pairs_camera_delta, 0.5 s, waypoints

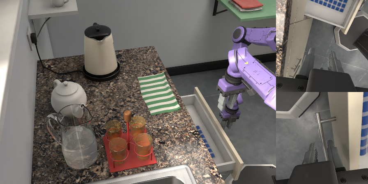R 489 193 1659, -4 77 63, -97 11 -20, 26. L 339 52 1151, -5 77 63, 93 -19 30, 32. Base. Camera 1764, 0 -77 -64

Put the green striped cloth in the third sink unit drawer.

R: position x=-61 y=-93 z=-77 rotation rx=+0.0 ry=-0.2 rz=+0.2 | L: position x=+0 y=+1 z=+0 rotation rx=-0.1 ry=+0.0 rz=+0.1 | base forward=+0 left=+0 turn_left=+0.1
